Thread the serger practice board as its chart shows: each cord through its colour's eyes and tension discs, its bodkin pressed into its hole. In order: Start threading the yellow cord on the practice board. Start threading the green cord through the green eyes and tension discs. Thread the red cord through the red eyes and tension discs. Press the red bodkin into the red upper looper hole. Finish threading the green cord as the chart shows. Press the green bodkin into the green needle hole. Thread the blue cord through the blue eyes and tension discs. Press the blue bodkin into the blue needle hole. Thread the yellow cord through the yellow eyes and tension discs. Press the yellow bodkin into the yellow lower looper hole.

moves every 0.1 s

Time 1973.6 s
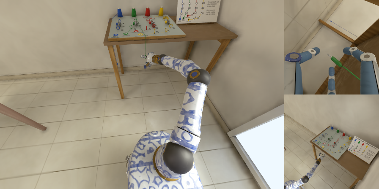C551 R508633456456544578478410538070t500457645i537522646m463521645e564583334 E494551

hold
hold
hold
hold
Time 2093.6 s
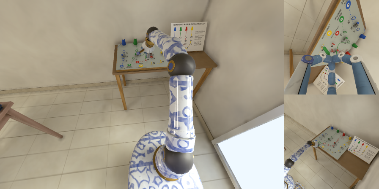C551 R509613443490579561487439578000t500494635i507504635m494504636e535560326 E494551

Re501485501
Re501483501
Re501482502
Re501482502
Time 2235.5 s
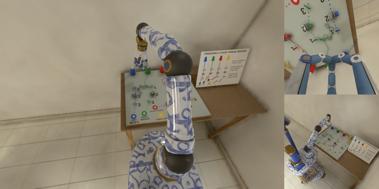C551 R499618403496599509429491570000t500493633i506504634m493504634e530556321 E494551

hold
hold
Rm503498498
hold
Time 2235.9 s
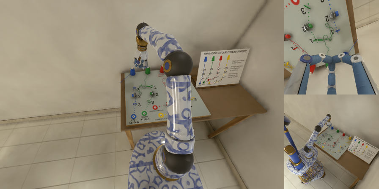C551 R499618403496599509429491570000t500493633i506504634m493504634e530556321 E494551

hold
hold
hold
hold
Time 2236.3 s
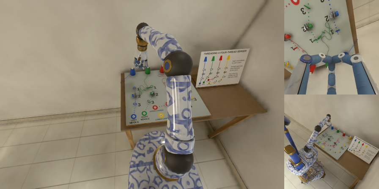C551 R499618403496599509429491570000t500493633i506504634m493504634e530556321 E494551

hold
hold
hold
hold
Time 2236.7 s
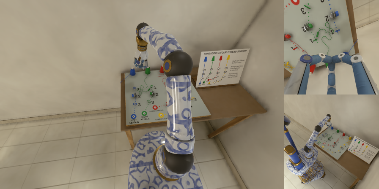C551 R499618403496599509429491570000t500493633i506504634m493504634e530556321 E494551

hold
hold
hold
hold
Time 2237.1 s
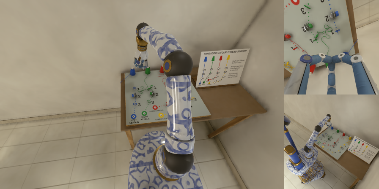C551 R499618403496599509429491570000t500493633i506504634m493504634e530556321 E494551

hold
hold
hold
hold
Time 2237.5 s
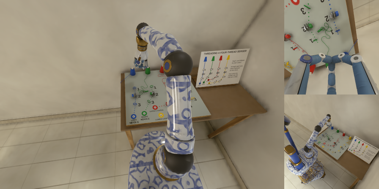C551 R499618403496599509429491570000t500493633i506504634m493504634e530556321 E494551

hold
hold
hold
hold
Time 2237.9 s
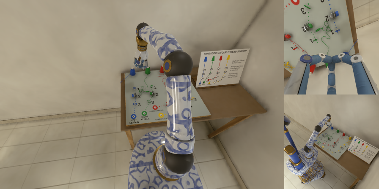C551 R499618403496599509429491570000t500493633i506504634m493504634e530556321 E494551

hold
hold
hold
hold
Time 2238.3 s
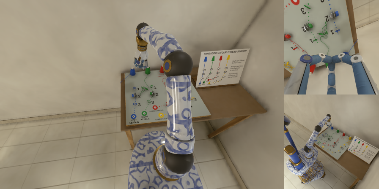C551 R499618403496599509429491570000t500493633i506504634m493504634e530556321 E494551

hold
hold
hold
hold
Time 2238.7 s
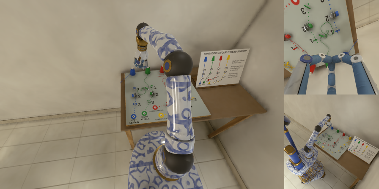C551 R499618403496599509429491570000t500493633i506504634m493504634e530556321 E494551

Rt500503499
hold
hold
Rt500502499
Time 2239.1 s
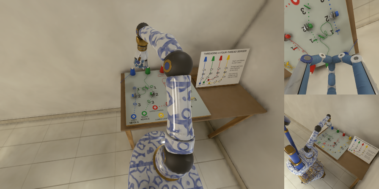C551 R499618403496599509429491570000t500493633i506505634m493504634e530556321 E494551

hold
hold
hold
hold
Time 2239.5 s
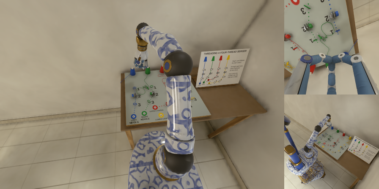C551 R499618403496599509429491570000t500493633i506505634m493504634e530556321 E494551

hold
hold
hold
hold
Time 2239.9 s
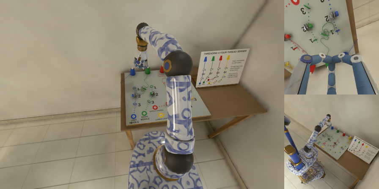C551 R499618403496599509429491570000t500493633i506505634m493504634e530556321 E494551

hold
hold
hold
hold
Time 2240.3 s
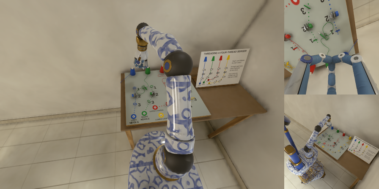C551 R499618403496599509429491570000t500493633i506505634m493504634e530556321 E494551

R501507497499506501500t500501499i498499498m503499498
R502515495498513501500t500496499i503502499m498502498
R503519493498516501500t500489500i508505499m492505498
R503520492498517501500t500488500i510506500m490506499
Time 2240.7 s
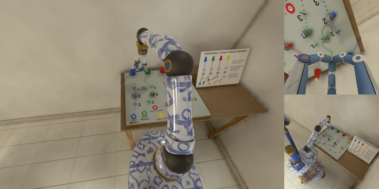C551 R500625401496600508444492582010t500487633i510507633m490507632e530555320 E494551

R504520492498518501500i508504500m492505500
R503521493498518501500i504502500
R503521493498518500500m499500500
R503521493498517500500t500501500
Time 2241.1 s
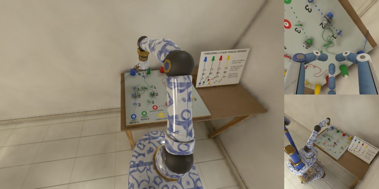C551 R501634398498600506469494595023t500481633i516510633m484510633e529554319 E494551

R503522493498517500500t500501500i500499500
R503522493498518500500
R503522492498518501500m501499500
R503523492498517501500e501502502
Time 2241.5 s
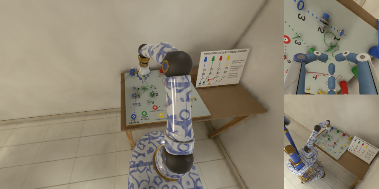C551 R503644394498600503495497600021t500482633i516509633m484509633e528554320 E494551

R503523492498517500500e500503503
R503524493499517499500e498503503
R503526493499517500500e496504504
R503527493498517500500e495505505
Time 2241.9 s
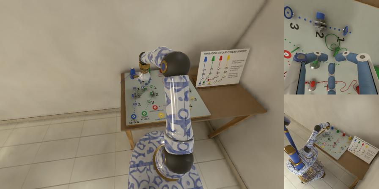C551 R504655391499600501521499598021t500482633i516509633m485509632e528556321 E494551

R502525494499514500500e496506506
R502522496499510500500
R501513497500505500500
hold
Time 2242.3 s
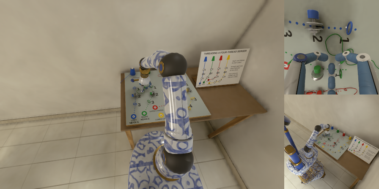C551 R505663389500600501534500594021t500482633i516509633m485509632e526558323 E494551

hold
hold
hold
hold
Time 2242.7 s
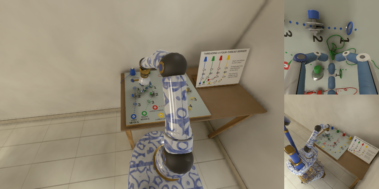C551 R505663389500600501533500594021t500482633i516509633m485509632e526558323 E494551

hold
hold
hold
hold
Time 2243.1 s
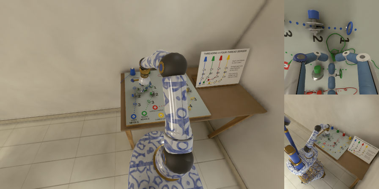C551 R505663389500600501533500594021t500482633i516509633m485509632e526558323 E494551

R498504499
R496509497
R495512495
R495513495
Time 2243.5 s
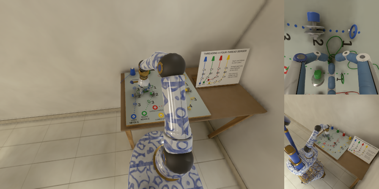C551 R503667388500600501533500594021t500482633i516509633m485509632e525559324 E494551

R496513496
R497511497
R498508499
R499508500m498501502
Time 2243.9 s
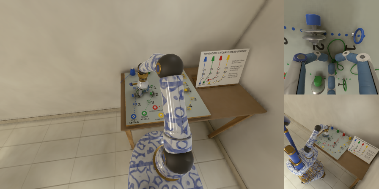C551 R502670387500600501533499594018t500482633i516509633m487506629e524560325 E494551

R500507500
R500506500499500500500m495504506
Rm495505507
Rm494506507
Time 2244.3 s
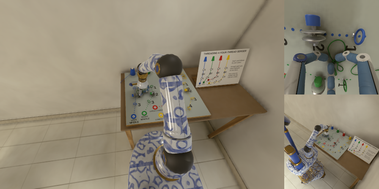C551 R501671387501600501534499594018t500482633i516509633m487506629e524560325 E494551

Rm493507508
hold
Rt500503500i498499500m497504506
R501504501t500505500i496498500m501501504
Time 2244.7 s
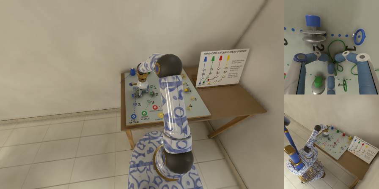C551 R501671387501600501534499594016t500483633i515509633m488506630e523560325 E494551

R501502501t500505500i496497500
Rt500505500i496497500m502501503
R501502500t500505500i496497500m502500502
R501501500t500505500i495498500m503500502
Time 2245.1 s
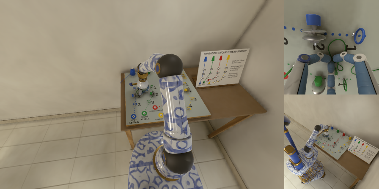C551 R502670387501600500534499594006t500490633i511506633m491504631e524560325 E494551

R500501501t500505500i495498500m503500502
R500500501t500505500i495498500m503500502
Rt500505500i495497500m503499502
Rt500506499i495497499m504498500
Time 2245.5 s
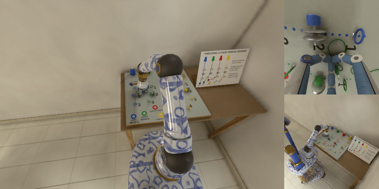C551 R502670387500600500533500594000t500493635i507504634m493503633e524560325 E494551

Rt500507499i494496499m505498500
Rt500507498i493496498m505497499
Rm506497499
Rt500505496i496496496m503498498
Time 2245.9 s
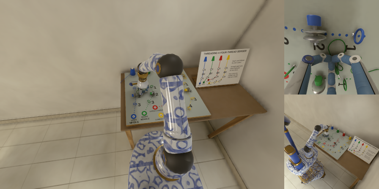C551 R502670387500600500533500594000t500494637i506504636m494503635e524560325 E494551

Rt500508494i493495493m506496495
Rt500509493i491494492m507496494
R500500500
R500494500t500509494
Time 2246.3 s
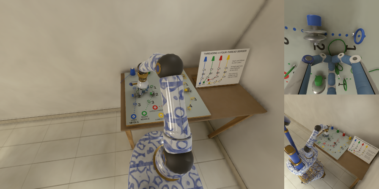C551 R502670387500600500533500594000t500494636i505504635m494504634e524560325 E494551

R500485501
R501479501
R501478500
R500477500
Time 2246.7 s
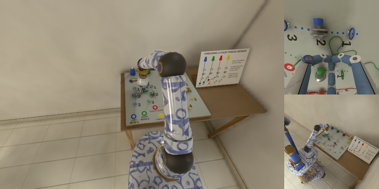C551 R502661387500600501533500594000t500494636i505504635m494504634e525557322 E494551

R500477500t500502497i498498497m503498498
R500484500t500501497
R500494500499500501500i498498497m503499498
Rt500503496i496497496m504498497
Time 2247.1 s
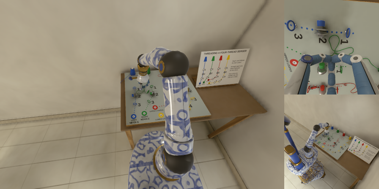C551 R502656387499600500533500594000t500493635i507504635m494504634e525554319 E494551

R500500500500500500500t500504496i495497496m505498497
Rm505497497
Ri495497496
Rm505498497
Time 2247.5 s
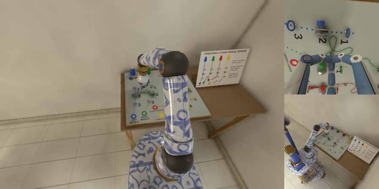C551 R502656387499600500533500594000t500493634i506504634m494503634e525554319 E494551

hold
hold
hold
hold
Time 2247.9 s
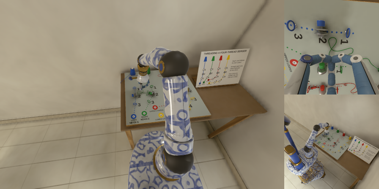C551 R502656387499600500533500594000t500493634i506504634m494504633e525554319 E494551

hold
hold
hold
Rt500503497i496497496m504499497
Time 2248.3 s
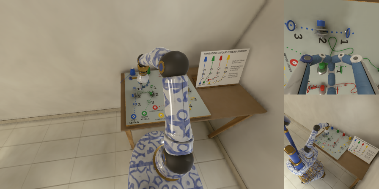C551 R502656387499600500533500594000t500493634i506504634m494504633e525554319 E494551

hold
hold
hold
hold
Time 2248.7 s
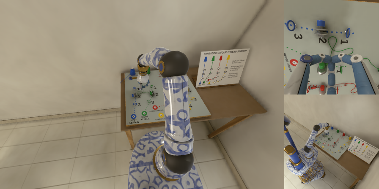C551 R502656387499600500533500594000t500493634i506504634m494504633e525554319 E494551

hold
hold
hold
hold
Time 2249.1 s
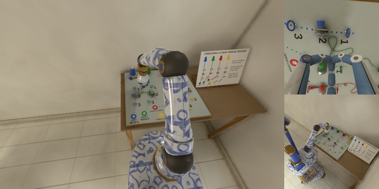C551 R502656387499600500533500594000t500493634i506504634m494504633e525554319 E494551

hold
hold
Ri497497497m503499498
hold
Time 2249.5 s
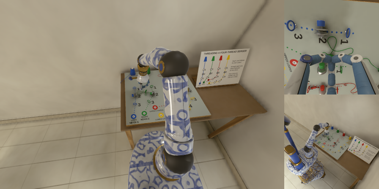C551 R502656387499600500533500594000t500493634i507504634m494504633e525554319 E494551

hold
hold
hold
hold
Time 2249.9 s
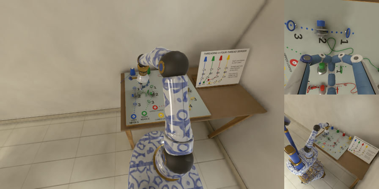C551 R502656387499600500533500594000t500493634i507504633m494504633e525554319 E494551

hold
hold
hold
hold
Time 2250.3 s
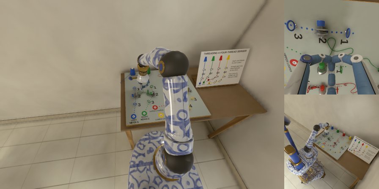C551 R502656387499600500533500594000t500493634i507504633m494504633e525554319 E494551

hold
Rt500502498
hold
hold
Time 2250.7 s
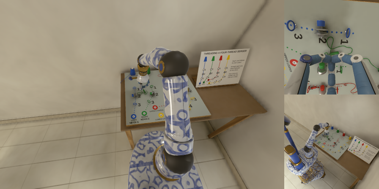C551 R502656387499600500533500594000t500492634i507504633m494504633e525554319 E494551

hold
hold
hold
hold
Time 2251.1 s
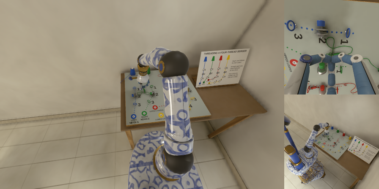C551 R502656387499600500533500594000t500492634i507504633m494504633e525554319 E494551

Rm503499498
hold
hold
Rt500503498
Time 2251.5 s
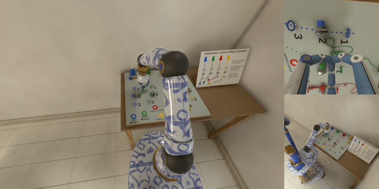C551 R502656387499600500533500594000t500492633i507504633m494504632e525554319 E494551

hold
hold
hold
hold
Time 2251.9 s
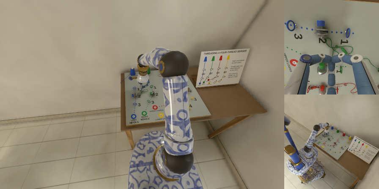C551 R502656387499600500533500594000t500492633i507504633m494504632e525554319 E494551

hold
hold
hold
hold
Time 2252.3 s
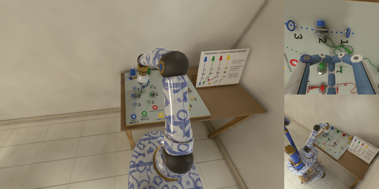C551 R502656387499600500533500594000t500492633i507504633m494504632e525554319 E494551

hold
hold
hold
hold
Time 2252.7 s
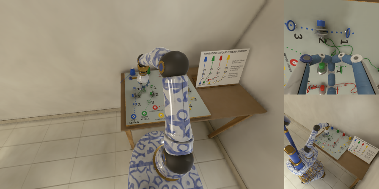C551 R502656387499600500533500594000t500492633i507504633m494504632e525554319 E494551

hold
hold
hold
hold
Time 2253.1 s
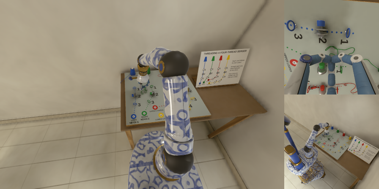C551 R502656387499600500533500594000t500492633i507504633m494504632e525554319 E494551

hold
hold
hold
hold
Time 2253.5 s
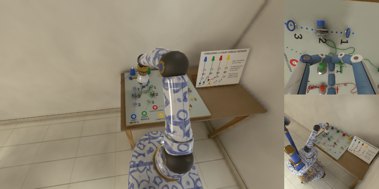C551 R502656387499600500533500594000t500492633i507504633m494504632e525554319 E494551

R497490510
R493479519t500501498i499499498m501500499
R491476523t500494499i505502499m495504500
R491476523t500488500i511505499m490507500
